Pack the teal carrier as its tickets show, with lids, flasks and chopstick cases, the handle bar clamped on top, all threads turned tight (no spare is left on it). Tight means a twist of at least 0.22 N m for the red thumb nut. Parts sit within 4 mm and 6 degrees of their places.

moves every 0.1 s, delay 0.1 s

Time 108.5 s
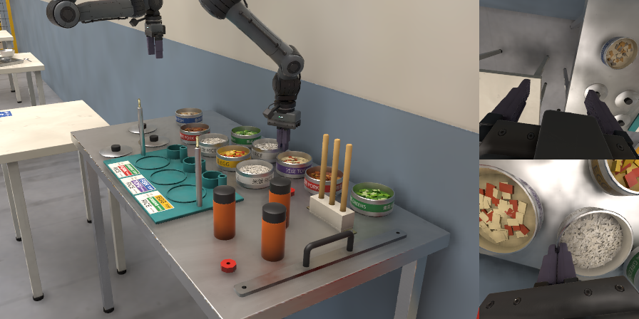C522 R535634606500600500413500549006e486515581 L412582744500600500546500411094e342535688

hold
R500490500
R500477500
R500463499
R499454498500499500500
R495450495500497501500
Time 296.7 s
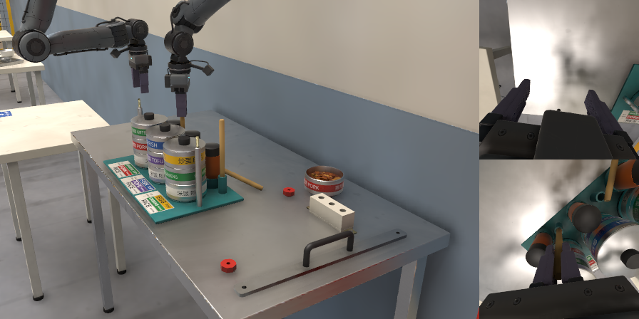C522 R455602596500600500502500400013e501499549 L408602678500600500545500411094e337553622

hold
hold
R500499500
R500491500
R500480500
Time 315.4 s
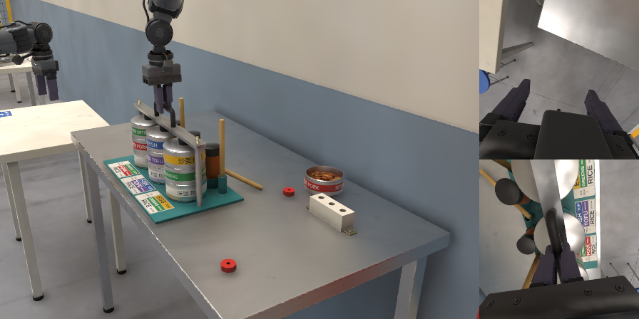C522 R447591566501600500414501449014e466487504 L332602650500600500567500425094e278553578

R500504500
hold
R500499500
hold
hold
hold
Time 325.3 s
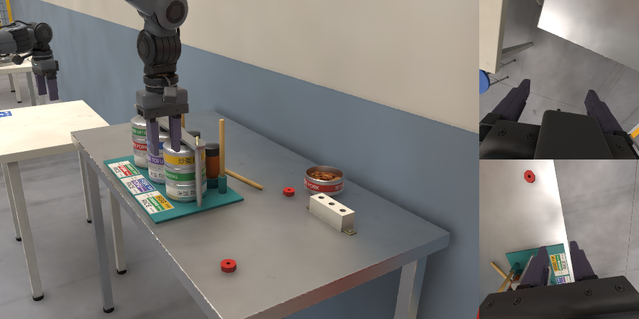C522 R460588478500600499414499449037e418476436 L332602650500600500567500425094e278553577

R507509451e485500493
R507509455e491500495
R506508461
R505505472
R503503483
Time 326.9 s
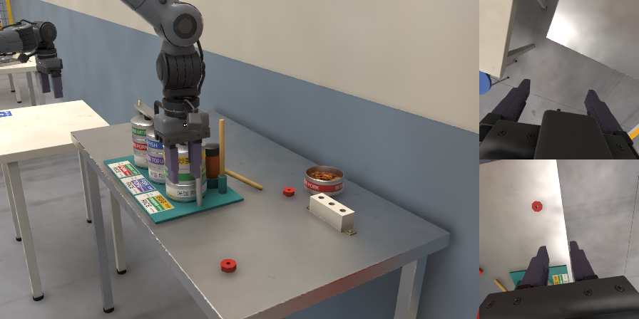C522 R474594465500600500416500446037e421475448 L333602661500600500570500428094e282553587

B554528528
B556529530
B557529530
B556529529
B553527527
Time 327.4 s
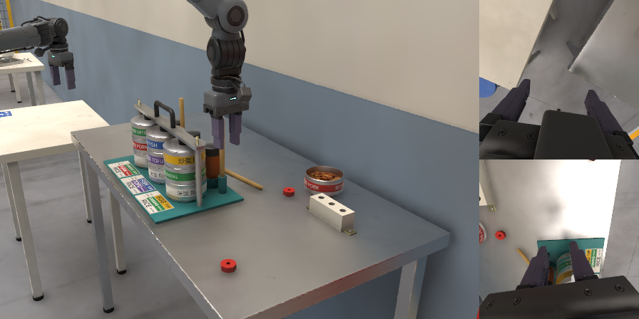C522 R495594519500600500423500436037e447475499 L332602696500600500578500437094e291553619

B548525525
B541521522
B534517518
B525512513
B515508508
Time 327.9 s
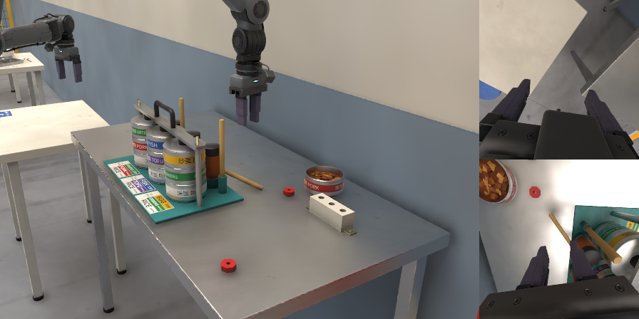C522 R506594555500600500428500430037e458475528 L329602719500600500583500444094e294553636

B506503503
hold
hold
hold
hold
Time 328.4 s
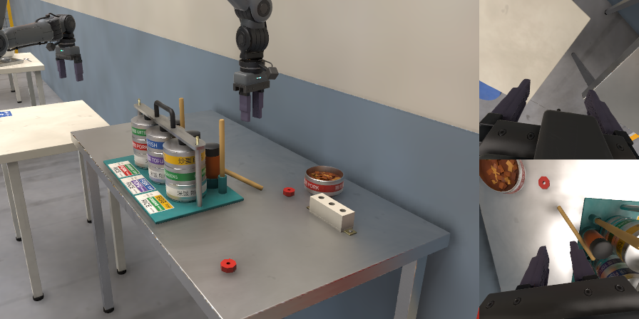C522 R508594561500600500429500429037e460475533 L328602723500600500583500445094e294553639

hold
hold
R499505499499498502500
R499510499498495504497
R499516499498493506500
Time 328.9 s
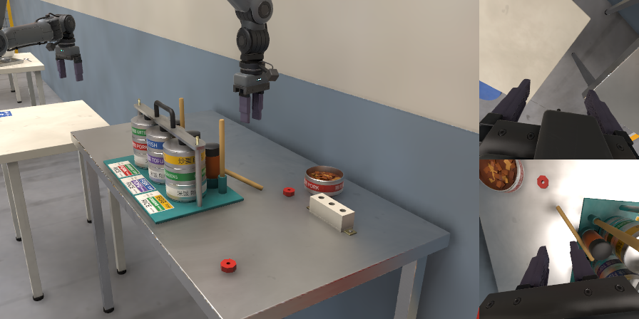C522 R507597561497600498432497427037e463476536 L328602723500600500583500445094e294553639

R497521498498491508500
R497524498497489509500
R497525498497489510496
R498526497497488511500
R497527496498488511500
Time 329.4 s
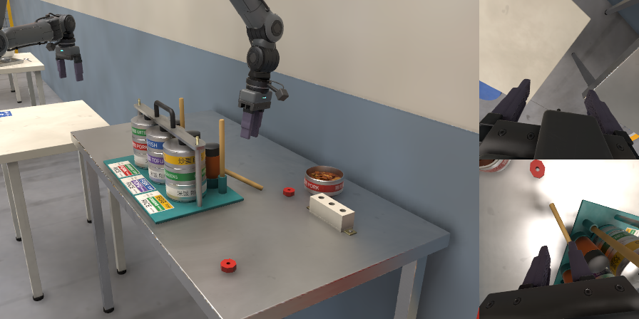C522 R506609560482598492448484416032e476479548 L328602723500600500583500445094e294553639

R497526498499489511500
R497525497499489511500e518526539
R497522498499490509500
R495521497499491509500
R498515500500494506500
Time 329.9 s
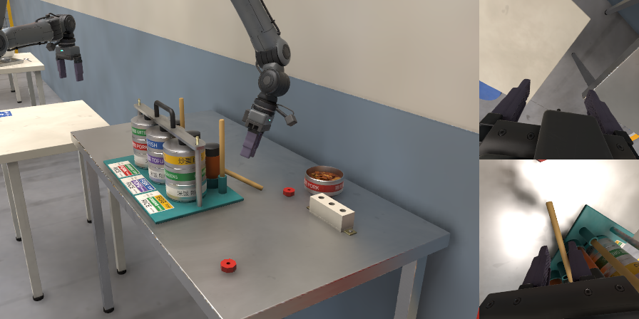C522 R504622558465592484471473408032e488490569 L328602723500600500583500445094e294553639

R500508499500497503500
R500504498500498502500e499508504
Re498504499
hold
hold
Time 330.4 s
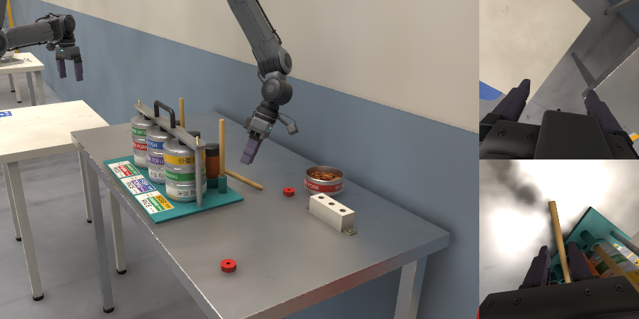C522 R504626558461590483477472407032e489497575 L328602723500600500583500445094e294553639

hold
hold
hold
R500500499
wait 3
R498503499
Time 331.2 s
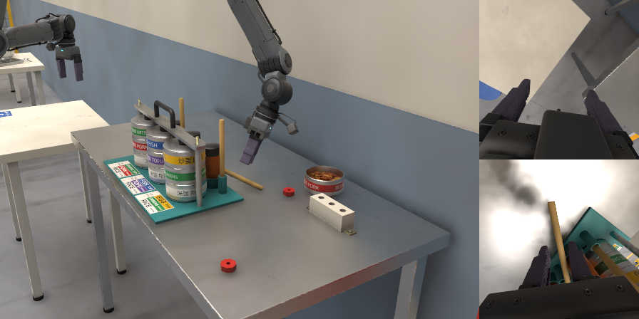C522 R504626558461590483477472407032e489497575 L328602723500600500583500445094e294553639

R497507499
R495511498
R494514498
R493516497
R493516497
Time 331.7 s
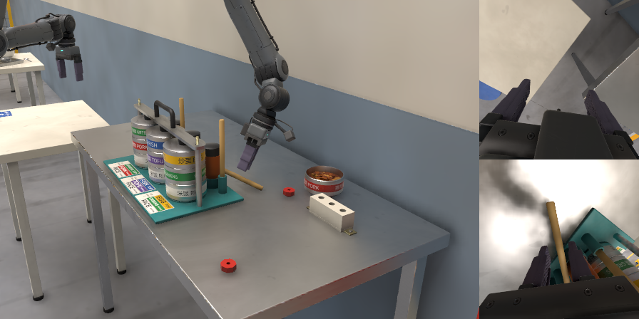C522 R502631557461590483477472407032e488501577 L328602723500600500583500445094e294553639

R494514497
R495512498500500500468
R497509499
R498505499
R499502500
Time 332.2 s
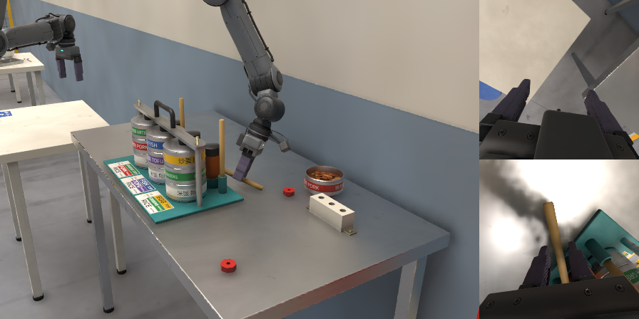C522 R499638556461590483477472407032e486507578 L328602723500600500583500445094e294553639

hold
hold
hold
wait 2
R502493504499501499500
R504486509499502498500
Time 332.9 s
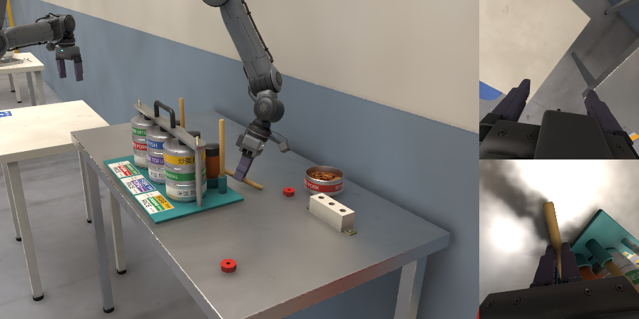C522 R498638556461590483477472407013e486508578 L328602723500600500583500445094e294553639

R506487511500504496500
R506493509499508494500
R505498506499510493500
R506501505499511492500
R506502504500511492500
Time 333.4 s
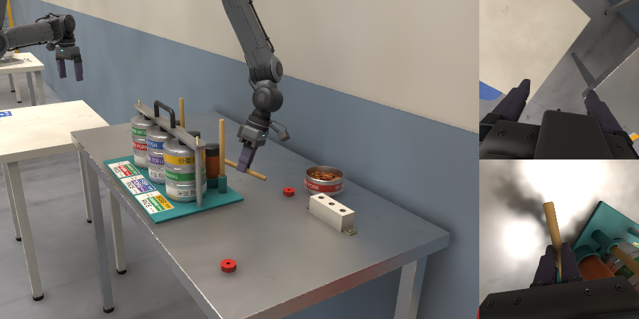C522 R502633561469594485462473412013e487500574 L328602723500600500583500445094e294553639

R505503504500511492500
R505503504500511492500
R505502504500511492500
R505501504501512493500
R505502504501512493500
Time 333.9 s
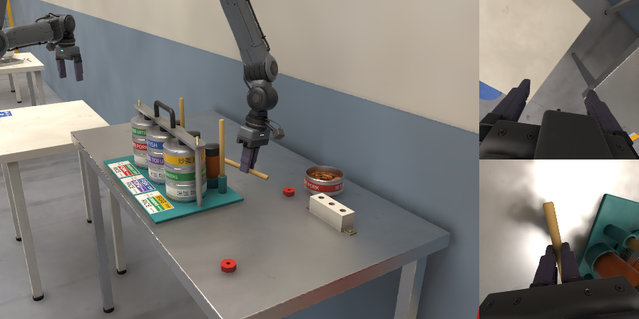C522 R505635563481598491440481423013e486497569 L328602723500600500583500445094e294553639

R504502504501511493500
R505502504501511493500
R505502504502512493500
R505502504502512493500
R505503503502511493500
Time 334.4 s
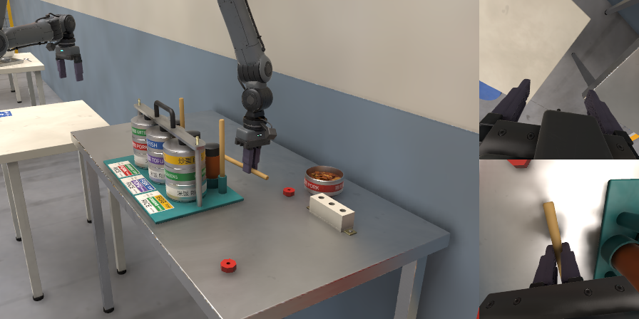C522 R507636565493600496422492438013e485495566 L328602723500600500583500445094e294553639

R505506503502510494500
R503510503502507496500
R501513502501503498500
R500509500500501499500
R500503500
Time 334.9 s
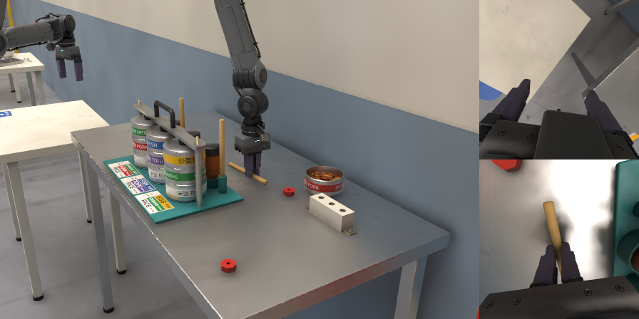C522 R509641567500600500414500449013e485498567 L328602723500600500583500445094e294553639

hold
hold
hold
R500503500
R500506500
R499507500
